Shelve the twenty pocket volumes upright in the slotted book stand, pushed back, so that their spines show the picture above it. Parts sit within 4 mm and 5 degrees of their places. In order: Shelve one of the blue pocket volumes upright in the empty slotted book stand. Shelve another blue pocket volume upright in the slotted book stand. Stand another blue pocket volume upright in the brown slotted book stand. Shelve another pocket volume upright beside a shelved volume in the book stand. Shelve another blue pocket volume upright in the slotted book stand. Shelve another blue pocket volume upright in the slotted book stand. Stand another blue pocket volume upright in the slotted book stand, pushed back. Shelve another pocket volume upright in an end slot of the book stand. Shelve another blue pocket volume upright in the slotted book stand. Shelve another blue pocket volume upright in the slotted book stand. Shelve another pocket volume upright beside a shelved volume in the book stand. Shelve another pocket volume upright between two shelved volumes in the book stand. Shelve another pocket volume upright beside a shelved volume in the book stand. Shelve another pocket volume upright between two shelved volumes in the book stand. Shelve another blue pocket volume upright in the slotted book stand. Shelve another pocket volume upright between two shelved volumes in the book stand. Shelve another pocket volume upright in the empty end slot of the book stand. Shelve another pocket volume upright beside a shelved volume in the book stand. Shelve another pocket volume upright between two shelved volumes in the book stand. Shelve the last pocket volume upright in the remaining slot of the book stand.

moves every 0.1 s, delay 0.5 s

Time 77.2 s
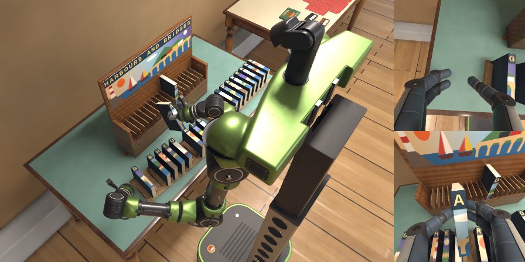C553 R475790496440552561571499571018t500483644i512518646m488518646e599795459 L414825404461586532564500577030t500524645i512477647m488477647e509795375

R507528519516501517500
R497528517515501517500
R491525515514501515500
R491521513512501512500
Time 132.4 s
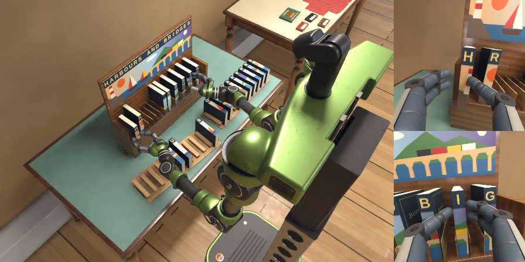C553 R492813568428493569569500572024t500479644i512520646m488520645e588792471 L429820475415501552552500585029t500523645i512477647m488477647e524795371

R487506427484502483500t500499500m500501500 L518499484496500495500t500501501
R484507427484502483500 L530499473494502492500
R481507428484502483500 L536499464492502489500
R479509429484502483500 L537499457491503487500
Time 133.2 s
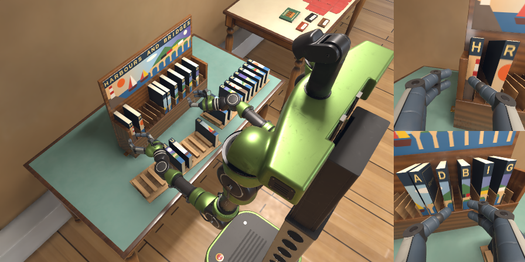C553 R491819534435538566571498570029t500476645i512523646m488523646e601795448 L427822475415509553553501585031t500525646i512477647m488477647e525795369

R469512436483502482500 L517500460490503485500
R467512438483502482500 L513500463490503485500
R466512439483502482500 L510501466490503485500
R468511444484501482500 L507501471490503486500
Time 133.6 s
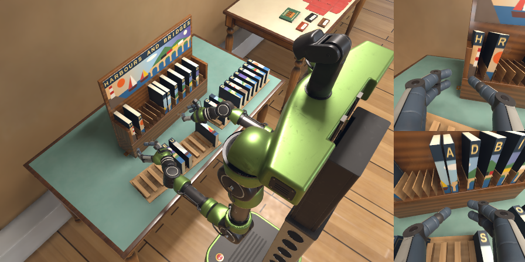C553 R483822512446560559572496570030t500476645i512523646m488523646e600795449 L437822460420526553556501583031t500525646i512477647m488477647e537795358

R471511451484501482500 L505500475490503486500
R478511464484501482500 L503499481489503486500
R486511477484501483500 L503499487490502486500
R493509488485501485500 L503500492491502488500
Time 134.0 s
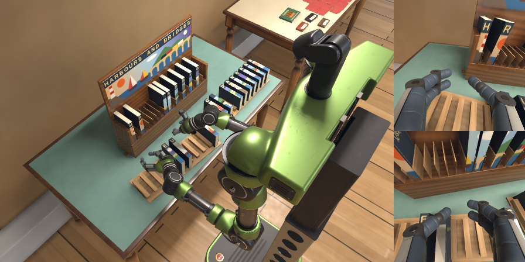C553 R473827492461579547572495569030t500476645i512523646m488523646e587794453 L443823448427544552559501581031t500525646i512477647m488477647e543794354

R498508495488501488500 L503500496493502490500
L503499498495501494500
hold
hold
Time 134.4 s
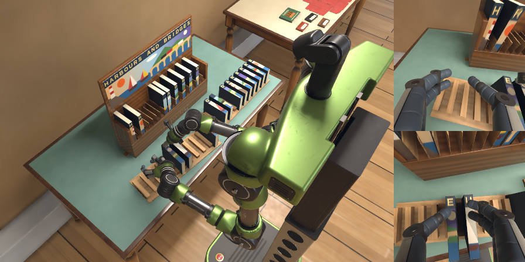C553 R465832478478592533572492569030t500476645i512523646m488523646e572791455 L444824441437560549562500579031t500525646i512477647m488477647e543794356

hold
L501499500
hold
hold
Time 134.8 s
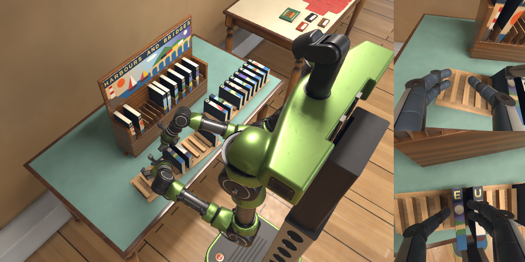C553 R463834475490597521572492569030t500476645i512523646m488523646e566788457 L445824439445570545563500578031t500525646i512477647m488477647e540795358

hold
hold
R501500501
hold
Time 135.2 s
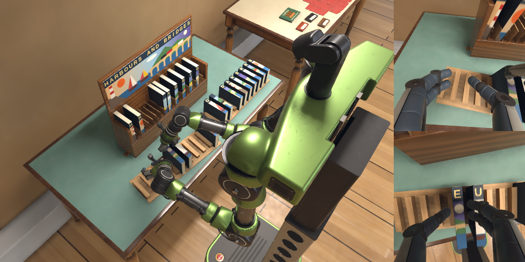C553 R464834475491597521572492569030t500476645i512523646m488523646e565788457 L445824439445571545563500578031t500525646i512477647m488477647e540795358

hold
R501499500
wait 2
R499509502495501495500
R497519503490501490500
R496525504487502487500
R497525503486502487500t500504500i500496500m500497500
R499519501490501491500t500507500i500493500m500493500 L501499501
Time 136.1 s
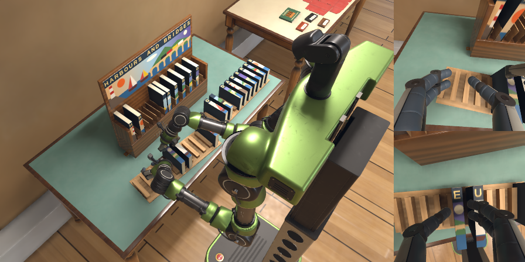C553 R464834476491597521572492569030t500476645i512523646m488523646e565788457 L445824439445571545563500578031t500525646i512477647m488477647e540795358

R501512500t500506498i500496499m500496499
R502506499t500513495i500490497m500490497
Rt500520491i500485494m500485494
Rt500521491i500484494m500484494
